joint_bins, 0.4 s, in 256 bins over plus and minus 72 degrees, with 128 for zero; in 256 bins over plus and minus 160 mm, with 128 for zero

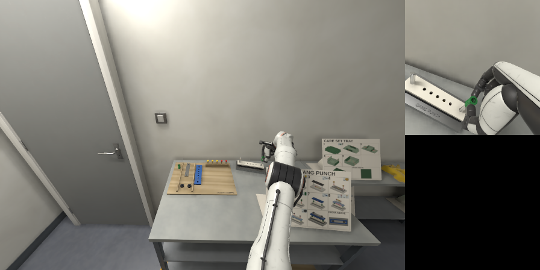R joints 46 56 46 7 51 -38, 708 -549 110, 5 7 -100, 87 -49 1, 6, tips 24 46 154, 26 84 156, 9 63 92, -15 60 82, -31 59 74. Torso joints 510. Base. Camera 30 129 756, 85 -24 -46, -27 -96 0

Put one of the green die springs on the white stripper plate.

128 128 128 128 127 128 0 128 128 128 128 128 128 128 128 128 128 128 128 128 128 128 128 128 128 128
